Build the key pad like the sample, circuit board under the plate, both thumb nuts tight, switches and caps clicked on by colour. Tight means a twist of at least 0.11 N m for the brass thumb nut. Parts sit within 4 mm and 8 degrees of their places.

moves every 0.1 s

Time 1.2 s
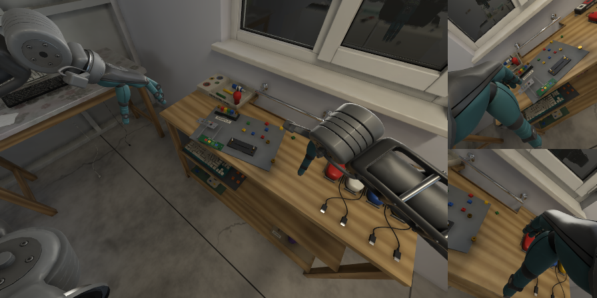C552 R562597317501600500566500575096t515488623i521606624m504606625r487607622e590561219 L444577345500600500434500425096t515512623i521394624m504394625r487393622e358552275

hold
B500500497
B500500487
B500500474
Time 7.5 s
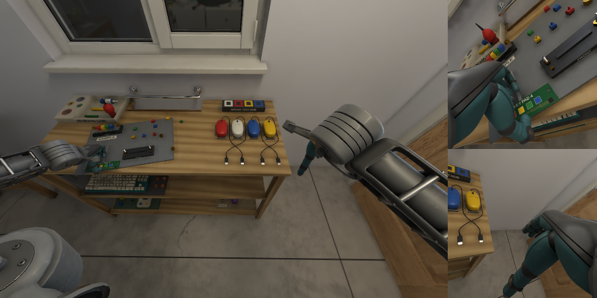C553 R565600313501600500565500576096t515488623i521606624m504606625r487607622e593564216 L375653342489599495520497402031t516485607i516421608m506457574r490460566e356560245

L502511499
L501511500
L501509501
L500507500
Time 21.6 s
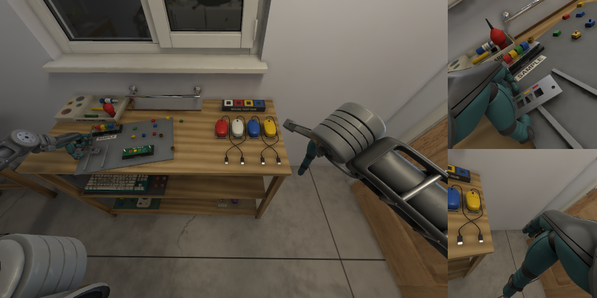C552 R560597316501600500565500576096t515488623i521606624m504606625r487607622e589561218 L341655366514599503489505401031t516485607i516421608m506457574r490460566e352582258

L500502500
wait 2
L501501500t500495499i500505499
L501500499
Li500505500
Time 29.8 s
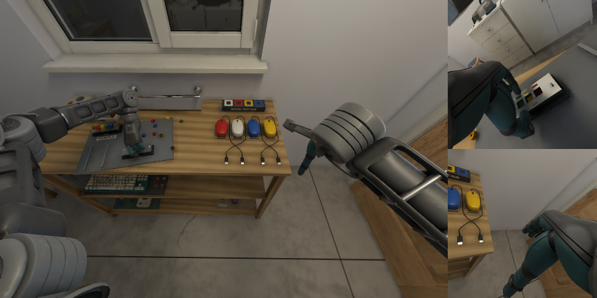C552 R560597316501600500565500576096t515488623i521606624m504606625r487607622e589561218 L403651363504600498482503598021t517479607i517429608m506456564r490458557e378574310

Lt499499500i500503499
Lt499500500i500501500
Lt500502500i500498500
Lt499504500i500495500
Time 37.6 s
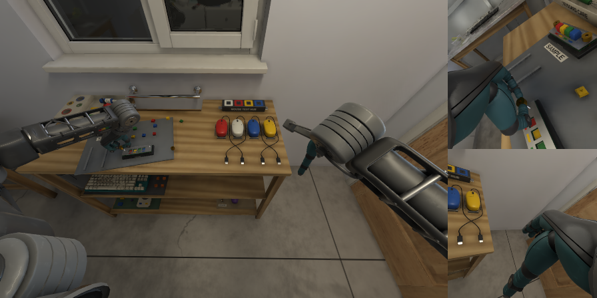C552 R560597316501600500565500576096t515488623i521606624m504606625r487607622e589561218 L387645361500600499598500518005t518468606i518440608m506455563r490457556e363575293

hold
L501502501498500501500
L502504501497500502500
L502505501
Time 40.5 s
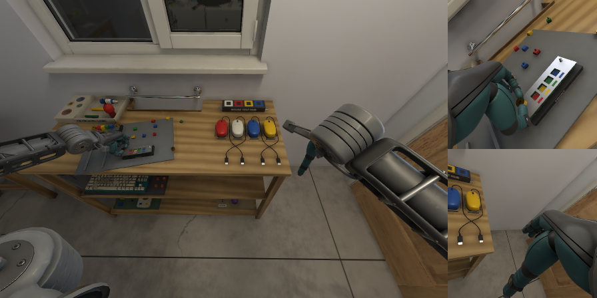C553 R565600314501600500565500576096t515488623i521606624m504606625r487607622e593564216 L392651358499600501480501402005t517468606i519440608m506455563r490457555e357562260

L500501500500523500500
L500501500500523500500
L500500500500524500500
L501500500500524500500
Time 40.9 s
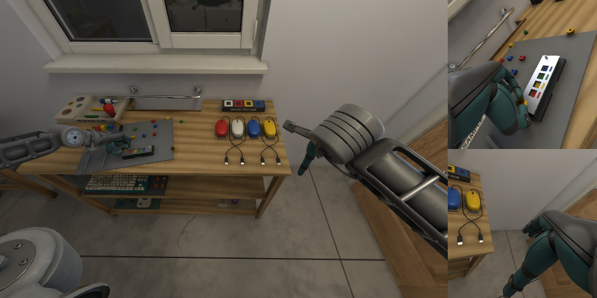C553 R565600313501600500565500576096t515488623i521606624m504606625r487607622e593564216 L392651359499600501451501413005t517468606i519440608m506455563r490457555e357564261

L501500500500525500500
L501500500500529500500
L501500500499538500500
L501500501499547500500
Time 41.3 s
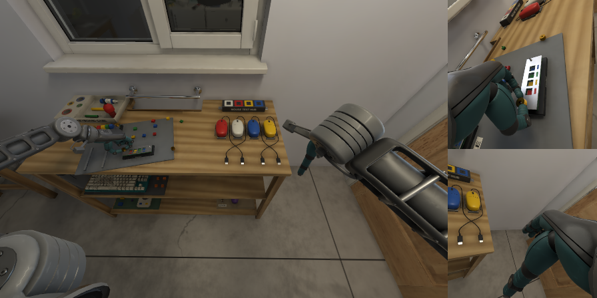C553 R565600313501600500565500576096t515488623i521606624m504606625r487607622e593564216 L392651358500600501420500439005t517468606i519440608m506455563r490457555e357575263

L501500501500554500500
L501500500500559501500
L501500500500561501500
L501500500500562501500
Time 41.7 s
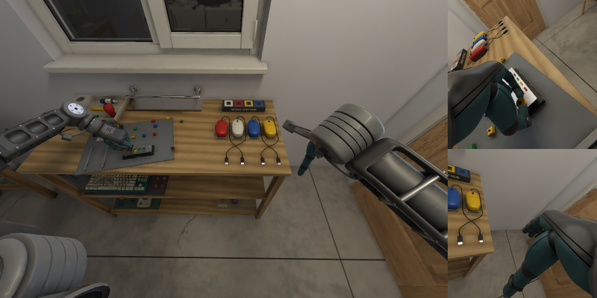C553 R565600313501600500565499576096t515488623i521606624m504606625r487607622e593564216 L392651358500600500401500513006t518468607i519440608m506455563r490457555e363579281

L501500500500562501500
L500500500499559501500
L500500500499540501500
L500500500499518501500
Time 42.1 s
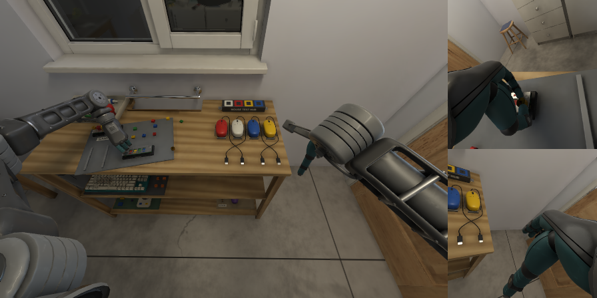C553 R565600314501600500565499576096t515488623i521606624m504606625r487607622e593564216 L393651358501600499436501577006t518468607i519440608m506455563r490457555e373577297

hold
hold
hold
L499501500501489501500t500497499i500504498
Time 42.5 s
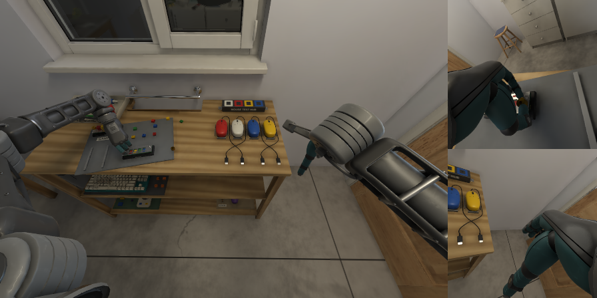C553 R565600313501600500565499576096t515488623i521606624m504606625r487607622e593564216 L393651358500600499439501579006t518468607i519440608m506455563r490457555e374577298

L500501500501475501500t500499500i500501500
L500500500500459500500t500502500i500498500e481506474
L500500501500449500500t500504500i500496500
L500501500500443500500t500508500i499491499m500501502r500501502
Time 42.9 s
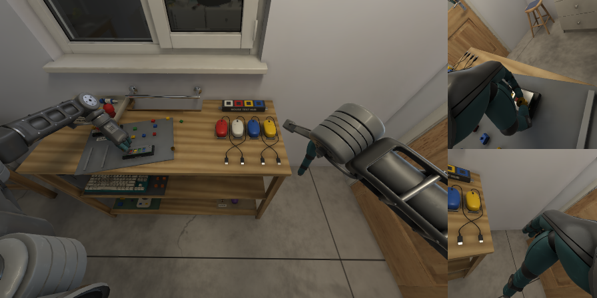C553 R565600313501600500565500576096t515488623i521606624m504606625r487607622e593564216 L393651359499600500409500541009t517470607i519438608m506455563r490457555e367578288

L499501500500442500500t500505500m500501506r500502506
L499500500500441500500i499496500m500502507r500503506e478500447
L499499501501442500500m500500506r500502506
L500500500501447500500m500499505r500501505
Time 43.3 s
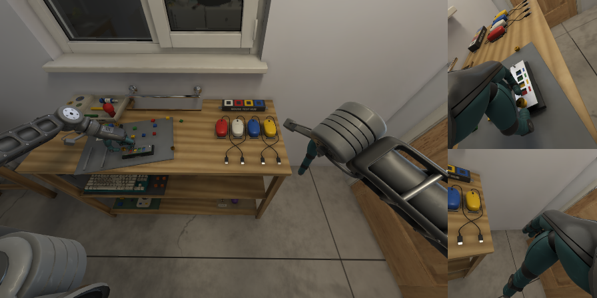C552 R560597316501600500565500576096t515488623i521606624m504606625r487607622e589561218 L388649362499600499407499463016t518475607i518431608m506457570r490460562e354575272

L500500500501452500500m500499504
L500500500501458500500
L499500500501466500500r500500501
L500500500500473499500
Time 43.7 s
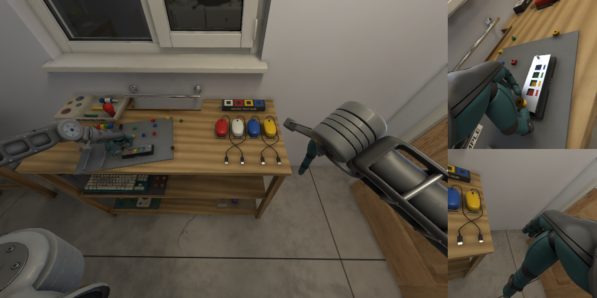C552 R560597316501600500565500576096t515488623i521606624m504606625r487607622e588561218 L388648362499600499443499418017t518475607i517431608m506456574r490460566e352563265

L500500500500477499500e505470505
L500500500500478500500e506473507
L500500499500477500500e504482504
L501501499500476500500
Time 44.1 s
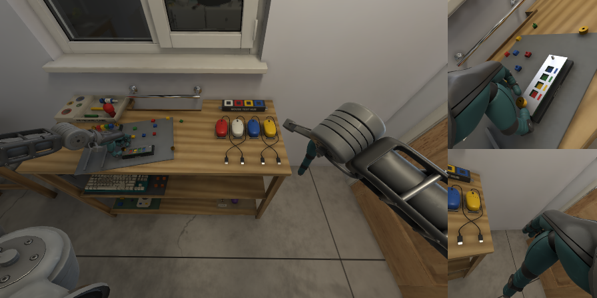C552 R560597316501600500565500576096t515488623i521606624m504606625r487607622e589561218 L388649362499600499471499404017t518475607i517431608m506456574r490460566e354554267

L500500500500475500500
L500500501500475500500
L500499501500475500500
L500500500500467500500
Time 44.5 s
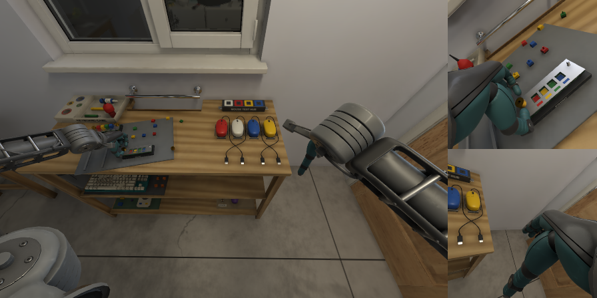C553 R565600313501600500565500576096t515488623i521606624m504606625r487607622e593563216 L392651359500600499505499400017t518475607i517431608m506456574r490460566e358560263

L499500500500454500500e500523513
L500500500500445501500
L500500500500442501500
L500500500500441501500
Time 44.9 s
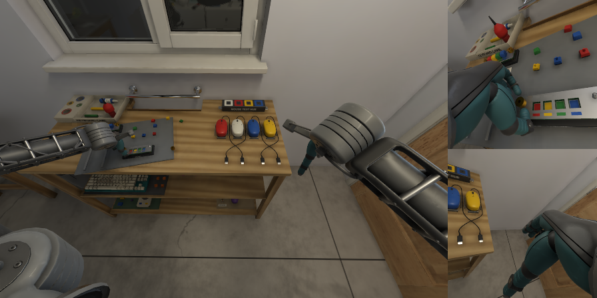C553 R565599313501600500565500576096t515488623i521606624m504606625r487607622e593563216 L392651358500600500567499426017t518475607i517431608m506456574r490460566e359568271

L500499500500441501500
L500500500499441501500e520515545
L500500499499441500500
L501500499499455500500
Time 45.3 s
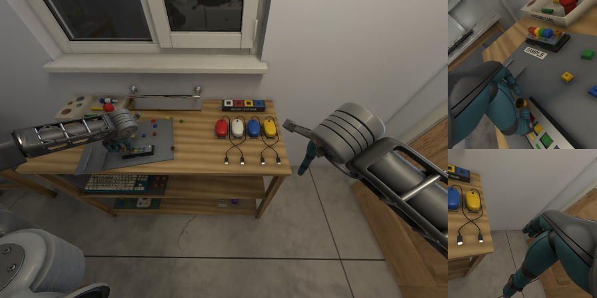C552 R560597316501600500565499576096t515488623i521606624m504606625r487607622e589561218 L387649362500600501600500497017t518475607i517431608m506456574r490460566e362571291

L501500499499477501500
hold
hold
hold
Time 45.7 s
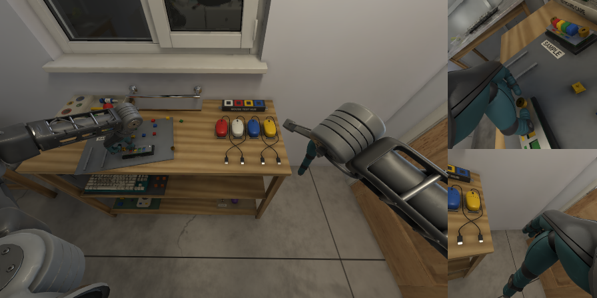C552 R560597316501600500565499576096t515488623i521606624m504606625r487607622e589561218 L388649361499600500599501517017t518475607i517431608m506456574r490460566e365572296

Lt500495500i500505500
hold
L500501500i500505500
Li501505500
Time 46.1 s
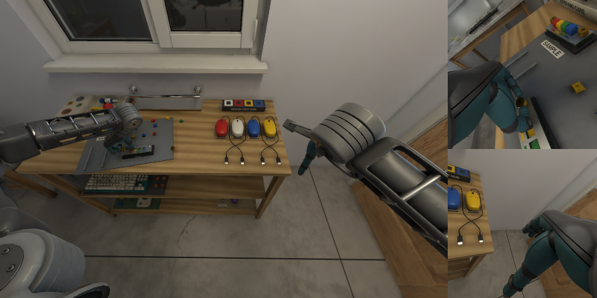C552 R560597316501600500565500576096t515488623i521606624m504606625r487607622e589561218 L388649361499600500599501517009t518471607i518436608m506456574r490460566e365572296

Lt500498500i501505500
Lt500498500i501505500
Lt500497499i500501499
Lt500501499i500502499
Lt500498498i500504498m500500499r500500499
Lt501496498i501506497m500500497r500500497
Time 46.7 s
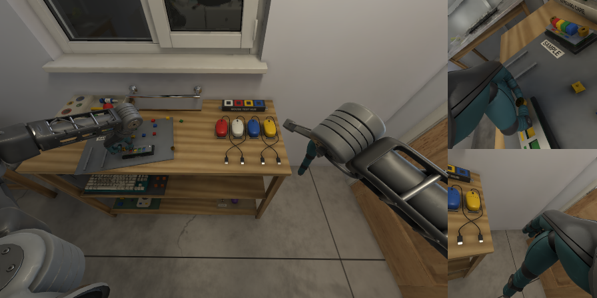C552 R560597316501600500565500576096t515488623i521606624m504606625r487607622e589561218 L387649361499600500599501517007t517469606i518440608m506456574r490460566e365572296

Lt500495498i501506497
Lt500494498i501507497m500500497r500500497
Lm500500497r500500497
Lm500500497
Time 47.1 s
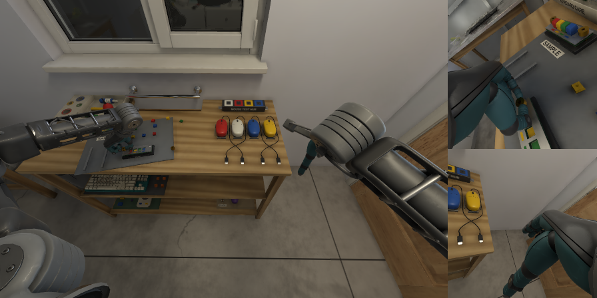C552 R560597316501600500565500576096t515488623i521606624m504606625r487607622e589561218 L388649361499600500599501517005t518468606i518440608m506456569r490460562e365572296

Lm500500497r500500497
hold
L500501500500505500500m500500497r500499497
L499501501500526499500
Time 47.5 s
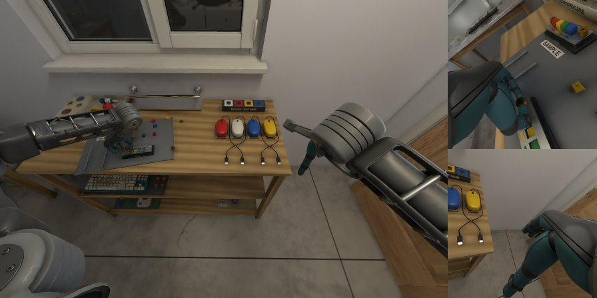C552 R560597316501600500565500576096t515488623i521606624m504606625r487607622e589561218 L388649361499600500599501517005t518468607i518440608m506456567r490460559e365572295

L499501501500548499500m500500497r500499498e479494466
L499501500501560500500
L500501500501562500500
L500501500500562500500m500499499r500498499
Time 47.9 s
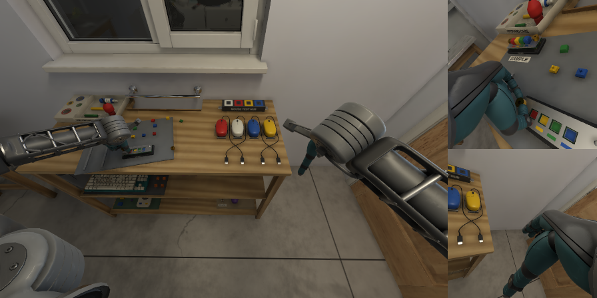C552 R560597316501600500565500576096t515488623i521606624m504606625r487607622e589561218 L387649362500600500584500446005t517468607i518440608m506456563r490459557e357568281

L500501500500561500500e486484455
L500501500500557499500
L500501500501553499500
L500501500501543499500
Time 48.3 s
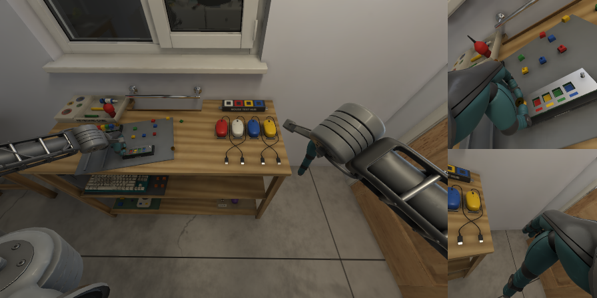C553 R565600313501600500565500576096t515488623i521606624m504606625r487607622e593563216 L392651359500600499522499402005t517468607i518440608m506455562r490457556e357563263

L500501500501532500500
L500501500500524500500e504483504
L500501500500521500500
L500501500500520499500
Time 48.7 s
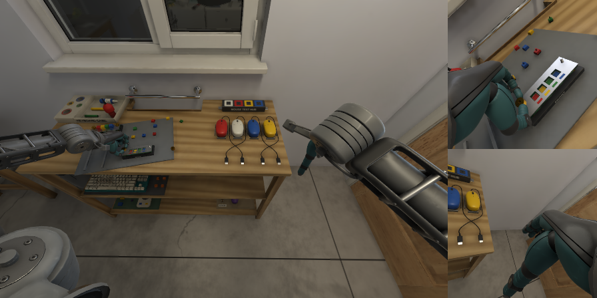C553 R565600313501600500565500576096t515488623i521606624m504606625r487607622e593563216 L392651359500600500483500401005t518468607i518440608m506455562r490457556e359555264

L499501500500520500500e502498505
L499501501500522500500
L500501501501524500500
L500500501501525500500
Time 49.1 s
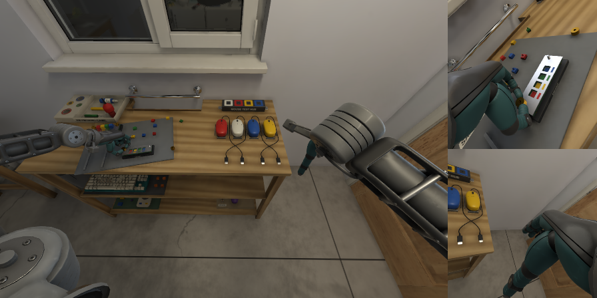C553 R565599313501600500565500576096t515488623i521606624m504606625r487607622e593563216 L392651359500600500459500409005t518468607i518440608m506455562r490457556e358559263

L500500501500525500500
L501500501500526500500
L501500501500535500500
L501501500500546500500
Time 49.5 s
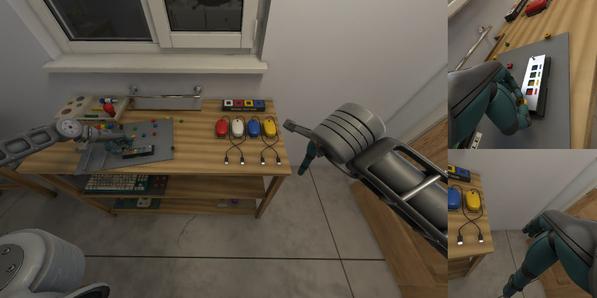C553 R565599313501600500565500576096t515488623i521606624m504606625r487607622e593563216 L392651359500600500425500434005t518468607i518441608m506455562r490457556e357571263

L501500500500555500500
L501500500500560500500
L501500500500562500500
L500500500500562500500
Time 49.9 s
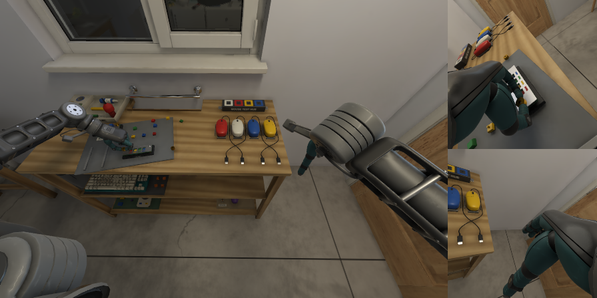C553 R565599313501600500565499576096t515488623i521606624m504606625r487607622e593563216 L392651359501600501400501506005t518468607i518441608m506455562r490457556e362578280

L500500500500562501500
L500500500499562501500
L500500500499548501500
L500500500499525501500
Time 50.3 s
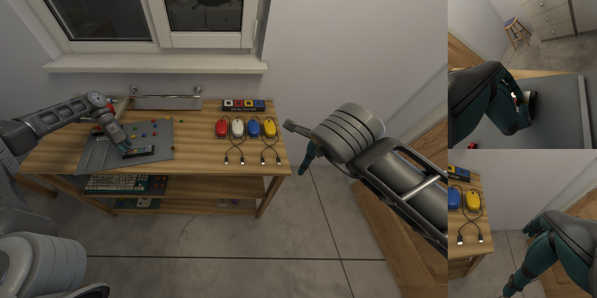C553 R565599313501600500565499576096t515488623i521606624m504606625r487607622e593563216 L393651358501600500429501571005t518468607i518440608m506455562r490457556e373576297

hold
hold
L499500500499498500500t499495498
L500500500499488500500t500498499i501504499
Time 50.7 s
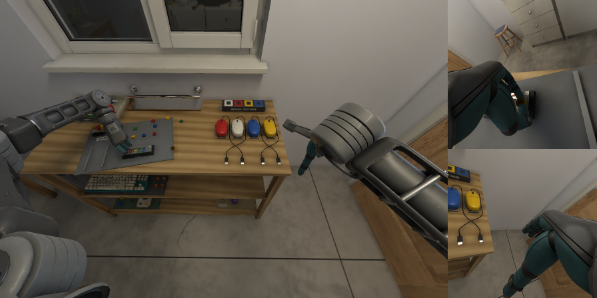C553 R565599313501600500565499576096t515488623i521606624m504606625r487607622e593563216 L393651358501600500438501578005t518468607i518440608m506455562r490457556e373576298

L500500501500476500500t500501500i500499500
L500500501500461501500t501503501i500498500e482505474
L500500501500449501500t500505501i499496500
L499500500500443500500t500507500i499493499m500501503r500501503
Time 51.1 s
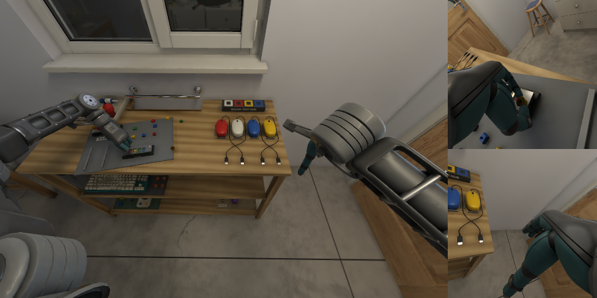C552 R560597316501600500565500576096t515488623i521606624m504606625r487607622e589561218 L388649362500600500409500541009t518471607i518438608m506455562r490457556e363576292

L499500500500442499500t499503499m500501506r500502506
L499500500500441499500m500500506r500503507
L500500500500442500500i500499500m500500506r500502506
L500500499500446500500m500500506r500501504
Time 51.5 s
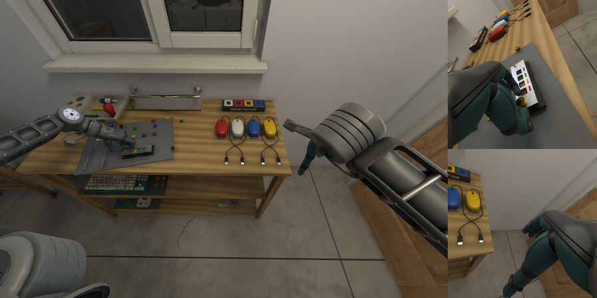C552 R560597316501600500565500576096t515488623i521606624m504606625r487607622e589561218 L388650362500600499407499463015t517474607i517432608m506456570r490460563e354574273

L499500500500450500500
L499499500501458500500e497471482
L500499500501469500500r500500501
L501500500501477499500
